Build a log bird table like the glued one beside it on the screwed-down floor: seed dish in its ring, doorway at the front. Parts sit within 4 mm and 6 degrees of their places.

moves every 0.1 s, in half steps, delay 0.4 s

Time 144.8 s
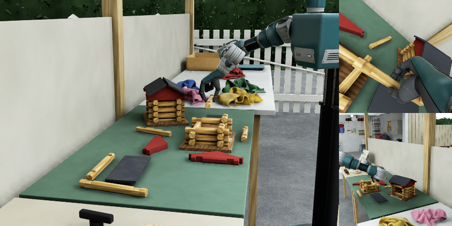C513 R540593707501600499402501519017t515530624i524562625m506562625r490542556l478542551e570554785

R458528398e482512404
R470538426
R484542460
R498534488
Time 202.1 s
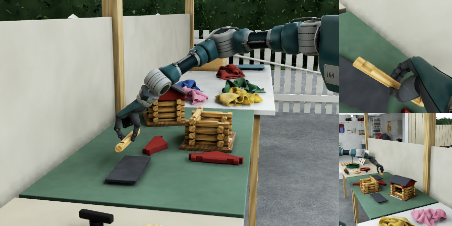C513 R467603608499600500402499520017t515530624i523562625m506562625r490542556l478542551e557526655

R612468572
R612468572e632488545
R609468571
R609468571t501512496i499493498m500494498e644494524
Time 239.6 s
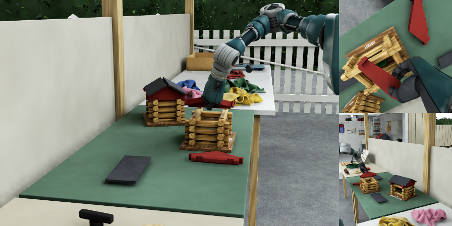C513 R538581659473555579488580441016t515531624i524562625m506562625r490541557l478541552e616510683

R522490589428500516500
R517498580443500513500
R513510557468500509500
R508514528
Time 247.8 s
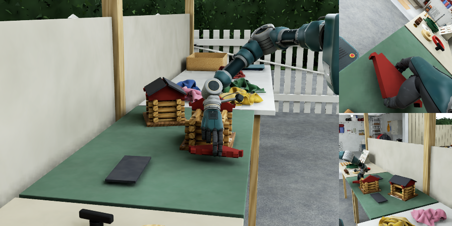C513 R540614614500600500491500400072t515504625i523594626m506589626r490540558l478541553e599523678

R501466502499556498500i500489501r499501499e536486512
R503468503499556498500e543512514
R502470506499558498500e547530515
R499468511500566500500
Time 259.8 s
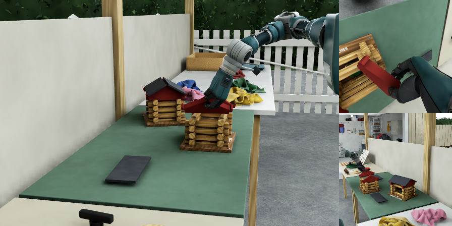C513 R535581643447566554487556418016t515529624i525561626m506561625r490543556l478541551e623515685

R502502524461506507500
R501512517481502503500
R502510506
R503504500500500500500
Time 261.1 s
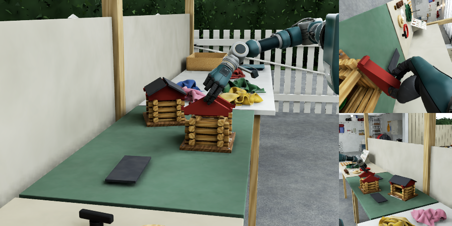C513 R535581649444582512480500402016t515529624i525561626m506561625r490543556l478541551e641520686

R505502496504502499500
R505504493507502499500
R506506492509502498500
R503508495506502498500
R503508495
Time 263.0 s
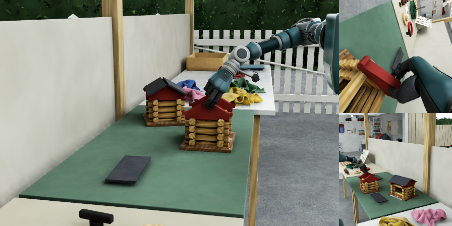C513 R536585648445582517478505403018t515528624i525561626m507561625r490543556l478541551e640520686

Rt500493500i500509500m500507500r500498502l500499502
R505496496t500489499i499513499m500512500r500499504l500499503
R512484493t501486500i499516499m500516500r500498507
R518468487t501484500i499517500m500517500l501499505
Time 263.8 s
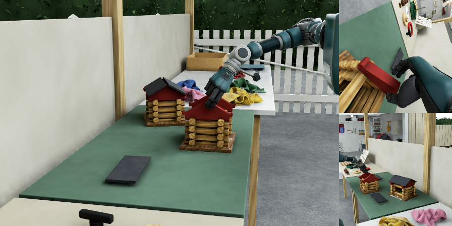C513 R538583647445582517478506403056t515511624i524582625m507582625r490541562l478540555e643520686

R404514408496506498500t500495499m500508500r500500502e362480491
R400524412492516496500r500499501l501500501e361486481
R402526418485532492500e369512471
R408528421480546488500
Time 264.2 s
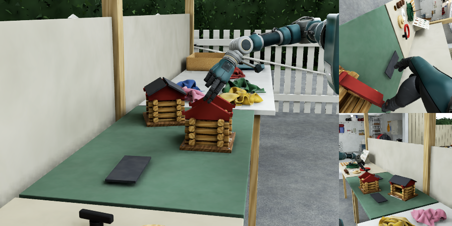C513 R532575633446582518478506403096t515490624i524604625m507603625r490541565l478539559e631518686

R407530424477558485500
R402528423474566485500e383554439
R400530424473570483500
R404530429472572482500
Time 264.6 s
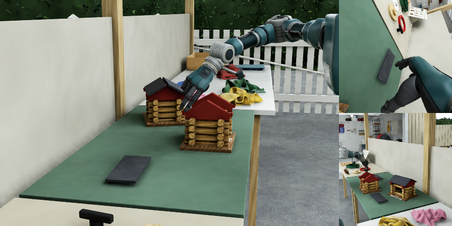C513 R511580617455587520459500409096t515488623i524606624m507606625r490540566l479539560e604519680

R407534432473572483500
R409542435472570485500
R412560438473570483500
R417576444474568485500e430550382
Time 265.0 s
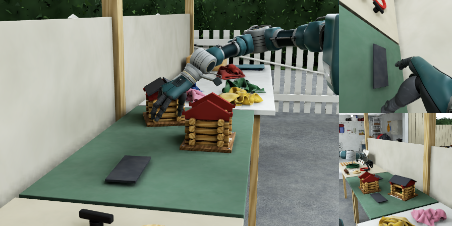C513 R492586602476595520421493439096t515488623i524606624m507606625r490540566l479539560e580529666

R436592455478558487500
R457600471484546490500
R480588488491528495500
R493566498
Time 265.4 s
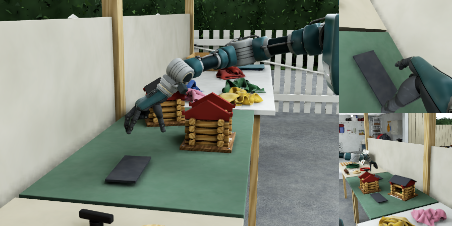C513 R474598588495600508401496484096t515488623i524606624m507606625r490540566l479539560e564539644

R500536503
R503516500500500500500
R502502499
hold
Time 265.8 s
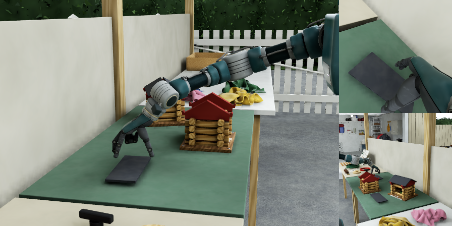C513 R468614583500600500400500506096t515488623i524606624m507606625r490540566l479539560e560548630

hold
hold
R503498500
R504498502
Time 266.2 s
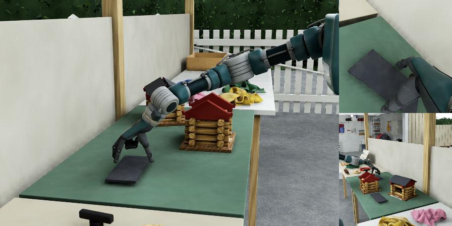C513 R468617584500600500400500506096t515488623i524606624m507606625r490540566l479539560e560550630

hold
hold
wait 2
Rt501504501i498504498m497505499
R502500499i499506497m498511497
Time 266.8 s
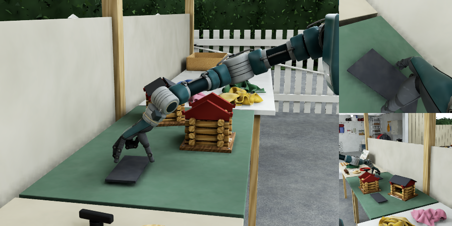C513 R468616584500600500400500506096t515488623i524606624m507606625r490540566l479539560e561550630

Ri500506497m498511497
Ri501509496m500509497
Ri501510495m500506498
Ri500509495m500505499
Ri500507496
Ri500507495m500503499
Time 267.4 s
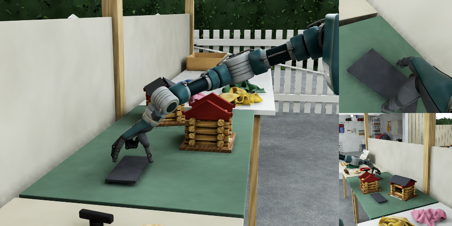C513 R468617584500600500400500506096t516492624i523612621m504618623r490540566l479539560e560550630

Ri501506496m500503499
hold
Ri501504497
Ri500504497
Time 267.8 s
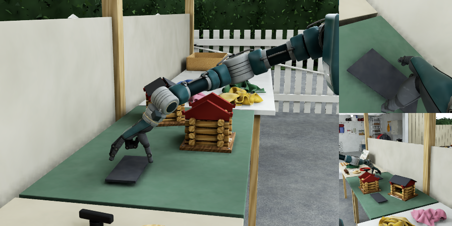C513 R468617584500600500400500506096t516492624i524624615m504624621r490540566l479539560e560550630

R500500497i500504496
R500516497
R499532496i500504496
R500542497i500504496
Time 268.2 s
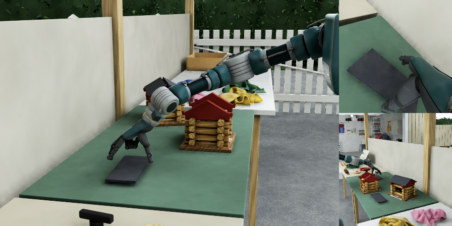C513 R468617584500600500400500506096t516492624i525629612m504626620r490540566l479539560e560550630

R502536499
R502522499i501504496
hold
R502498499501498502500
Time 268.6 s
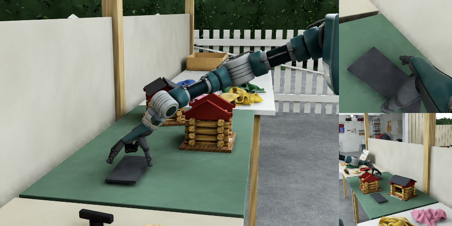C513 R468622584500600500400500506096t516492624i524630610m504626620r490540566l479539560e561552627

Ri500504496
hold
Rt502509500m500490503
Rt503517502m499488505
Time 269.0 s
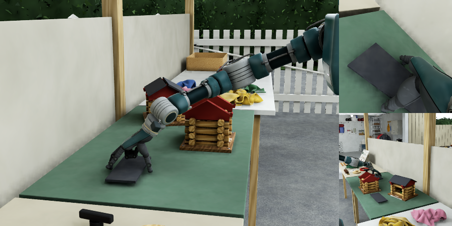C513 R468625584500600500400500505096t516492624i525631610m504626620r490540566l479539560e561554626

Rt503527502m499488504
Rm499488503
Rt501522500m497487503
Rt500523499m497487503
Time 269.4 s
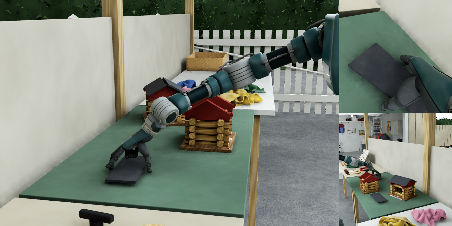C513 R468625584500600500400500505096t518501625i524631609m504618623r490540566l479539560e561554626

Rt499524498
Rt498524498
Rt497525497
Rt496526496
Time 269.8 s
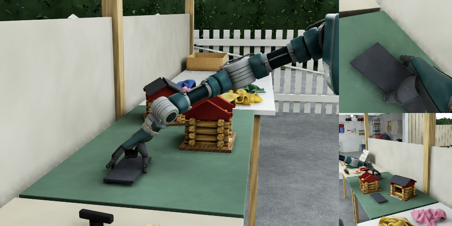C513 R468625584500600500400500505096t520512627i524632609m499618623r490540566l479539560e561554626

hold
hold
R502482499e495486504
R502460499
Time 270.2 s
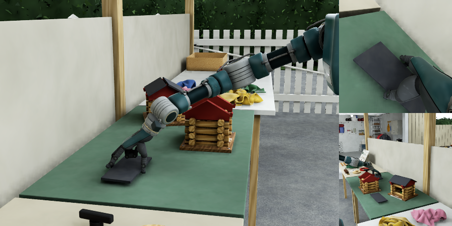C513 R468625584500600500400500505095t519516627i524632609m498621622r490540566l479539560e561554626

R505424506499500498500
R516402516498500494500
R528388539498500491500
R543396558498500488500e520444577
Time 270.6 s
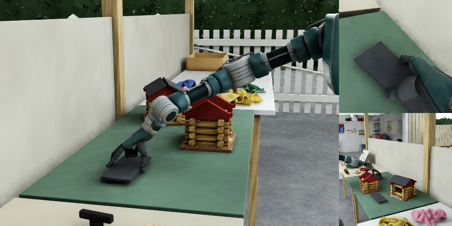C513 R468621584500600500400500505094t518518627i524632609m497623621r490540566l479539560e560551628

R557412577497500484500e532448585
R567428590496500483500e544458586
R572446599496500480500e554468583
R575456602496500480500e560474578
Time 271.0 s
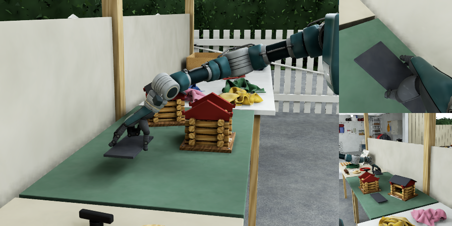C513 R473602591505600499400505505094t518518627i524632609m497623621r490540566l479539560e563542641

R576464603495500478500e562478571
R577466605495498478500e567476567
R577468605495498478500
R577468605496500480500
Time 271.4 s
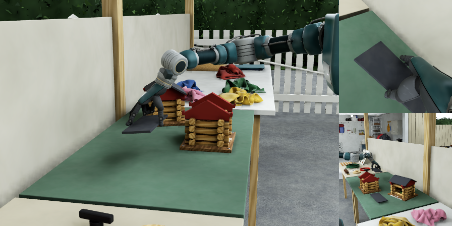C513 R487590611518598497402518505094t518518627i524632609m497623621r490540566l479539560e573534658

R577470605496500480500
R577468605496500480500
R577470605497500481500
R576470603497500484500
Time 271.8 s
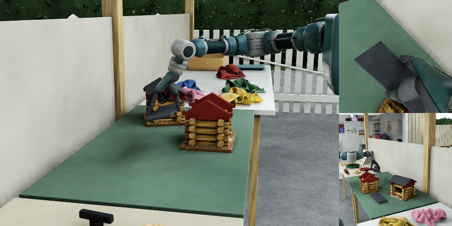C513 R503584632532595493405532503094t518518627i524632609m497623621r490540566l479539560e587530671

R575476599497498484500e559482526
R570484590497500487500e555484522
R554500564499500493500
R535514536
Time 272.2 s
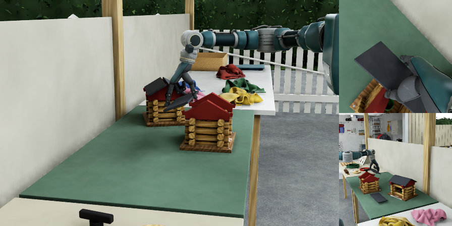C513 R519578654543590491410544502094t518518627i524632609m497623621r490540566l479539560e601527679

R516512513
R505504503502500499500
hold
hold
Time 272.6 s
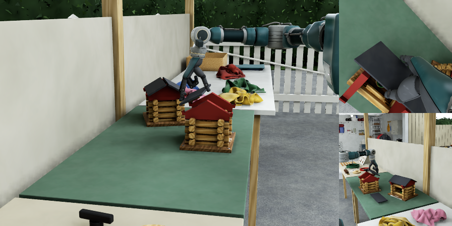C513 R530577669548587490413549501094t518518627i524632609m497623621r490540566l479539560e611525682

hold
hold
R500498494
hold
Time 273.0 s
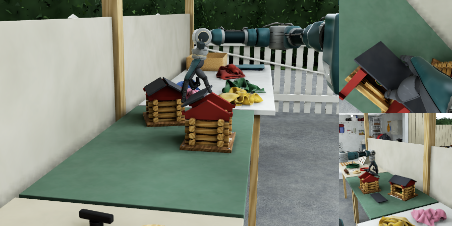C513 R531578669549587490413549501094t518518627i524632609m497623621r490540566l479539560e611525682

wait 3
R502500496499498498500
R502504493499498496500
R502508493498498494500
R503510495499498496500
R505510496
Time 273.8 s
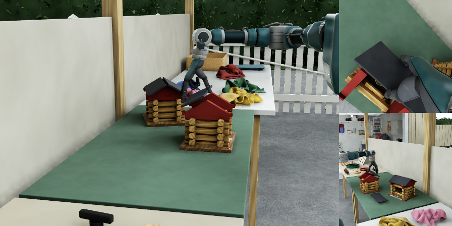C513 R531578669549586490413550500094t518518627i524632609m497623621r490540566l479539560e611525682

R505510496
R503508497500500500500
R503508497
R503510497
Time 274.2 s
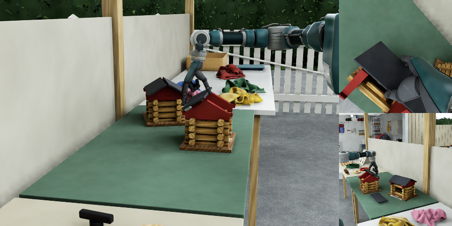C513 R531580668552585490415552499094t518518627i524632609m497623621r490540566l479539560e609526682

R503510497
hold
hold
hold
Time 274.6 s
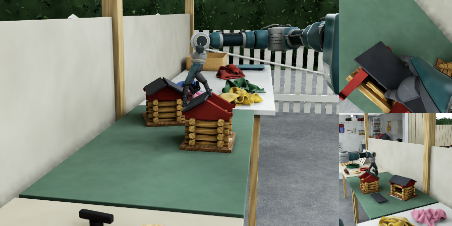C513 R531582668552585490415553498094t518518627i524632609m497623621r490540566l479539560e609527682

Rt496489498m500510495
Rt495484498m500512494
Rt494474497m500511494
Rt496480497m502506497
Rt497486497m504501501
Rm505498502
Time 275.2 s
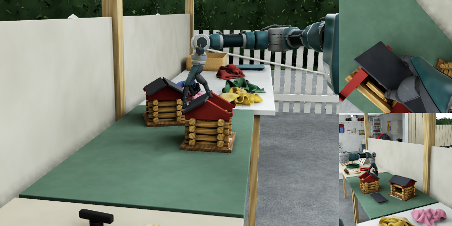C513 R531583668552585490415552498096t516515626i524632609m497627619r490540566l479539560e609527682

Rt500499500m504497502
Rt501503501
hold
Rt500503501
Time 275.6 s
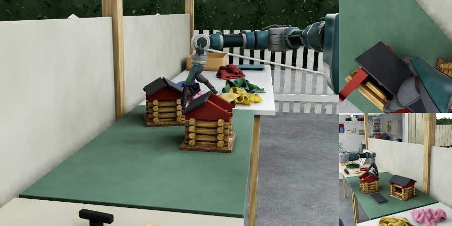C513 R531583668552585490415552499096t510490623i524632609m500636616r490540566l479539560e609527682

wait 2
R492482499
R484466508m501500501
R489456540502500506500
R508460574504500515500
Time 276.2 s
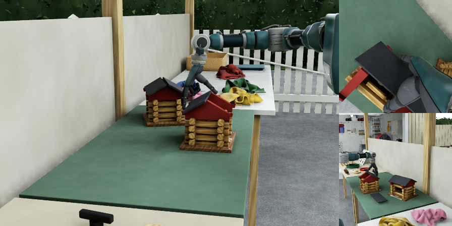C513 R531583668552585490415552499096t511493624i524632609m503633617r490540566l479539560e610527682

R532474606506502526500
R552492621507502533500
R563506625509502539500
R565512621512504542500
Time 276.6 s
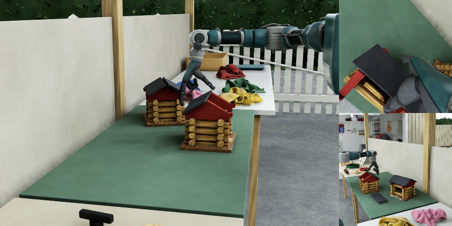C513 R529577674550586491414550499096t511493624i524632609m504634618r490540566l479539560e610525682

R565516618512504542500
R565522618511502538500
R562538615509502529500
R559558607507502520500
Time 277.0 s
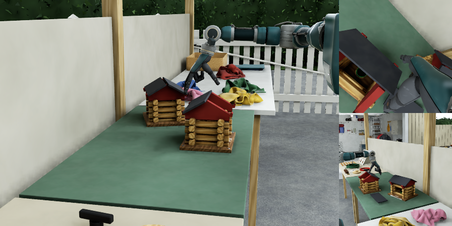C513 R538577698528596494404528502096t511493624i524632609m504633618r490540566l479539560e632524686

R549582592505502512500
R539598574
R527612548503500500500e447536502
R519612529e446548498
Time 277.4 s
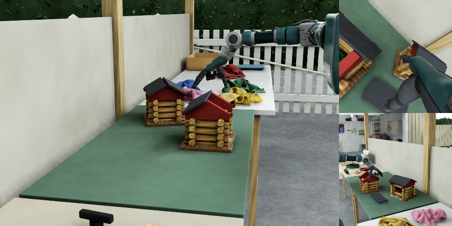C513 R549584722504600499400504505096t511493624i524632609m504633618r490540566l479539560e643522685

R509588514e454544494
R508564501502500499500
R503528497
hold
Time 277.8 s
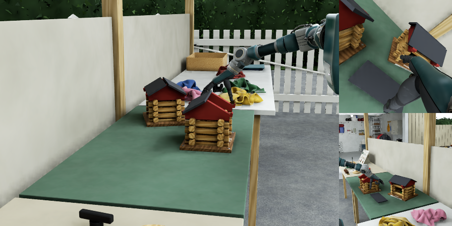C513 R555605736500600500400500505096t511493624i524632609m504633618r490540566l479539560e636529685

hold
hold
hold
hold
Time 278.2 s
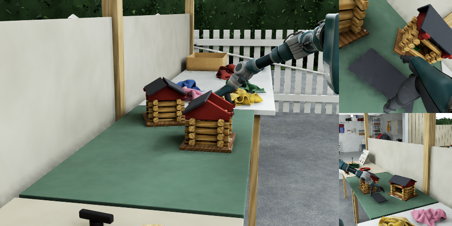C513 R556616738500600500400500505096t511493624i524632609m504633618r490540566l479539560e632533685

R499496496
hold
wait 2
Rm500495502
hold
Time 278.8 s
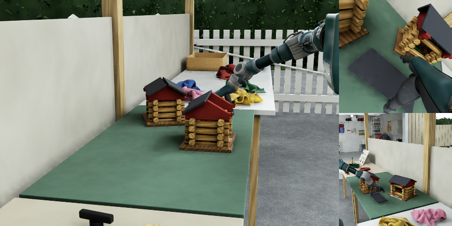C513 R556616738500600500400500505096t511493624i524632609m504633618r490540566l479539560e632533685

Rm500495502
hold
hold
hold
hold
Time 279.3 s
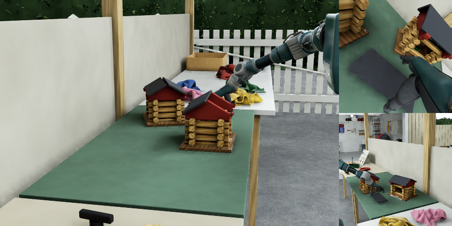C513 R556616738500600500400500505096t511493624i524632609m504627620r490540566l479539560e632533685

hold
hold
R496514493500498500500
R491530489
R491542489500498500500
R498538494
R502524496
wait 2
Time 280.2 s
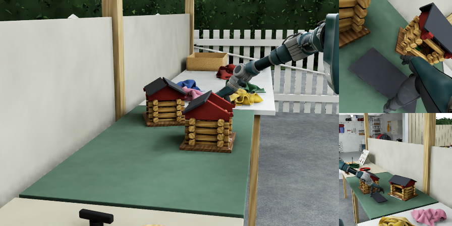C513 R554620737500600500400500504096t511493624i524632609m504627620r490540566l479539560e629537684

hold
Rt502506501m500488505
Rt503517502m499488505
Rt503527503m499488505
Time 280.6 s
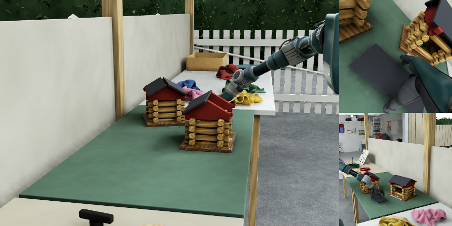C513 R554625737500600500400500504096t511493624i524632609m504627620r490540566l479539560e627539683

Rt503525501m498487503
Rt504525499m496487503
Rt504525499m496487504
R500498497t504524498m498486504
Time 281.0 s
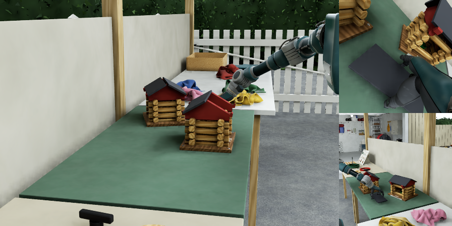C513 R554625737500600500400500504096t513508626i524632609m504617625r490540566l479539560e627539683

Rt503525497
Rt502526496
Rt500527496
hold
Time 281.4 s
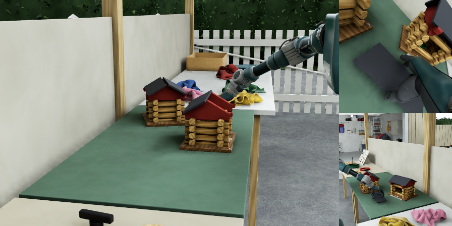C513 R554625737500600500400500504096t518516628i524633609m497621624r490540566l479539560e627539683

hold
R502478496
R502456496500496500500
R500422494504484499500
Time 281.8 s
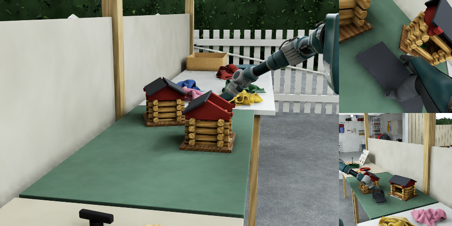C513 R554625737500600500400500504093t521520628i524633608m496624622r490540566l479539560e627539683

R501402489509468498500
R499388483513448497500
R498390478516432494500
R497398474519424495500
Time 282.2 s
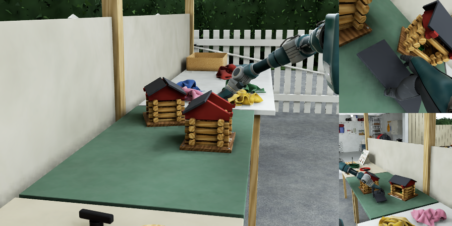C513 R554617737501600501400501499093t521521628i524633608m496625622r490540566l479539560e630535684

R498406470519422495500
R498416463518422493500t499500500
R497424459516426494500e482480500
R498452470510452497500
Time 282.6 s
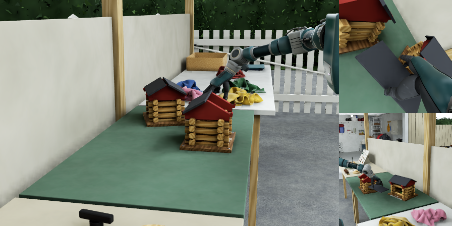C513 R553595734500599514409506458067t520538625i524633608m498608627r490540566l479539560e633528686

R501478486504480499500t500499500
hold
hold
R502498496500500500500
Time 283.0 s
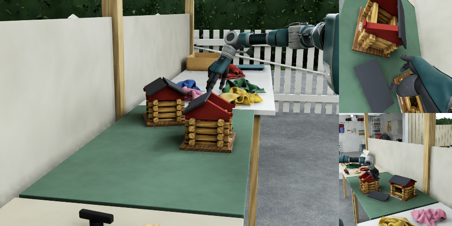C513 R553581728493597524439515423065t519539625i524633608m499605628r490540566l479539560e631524686

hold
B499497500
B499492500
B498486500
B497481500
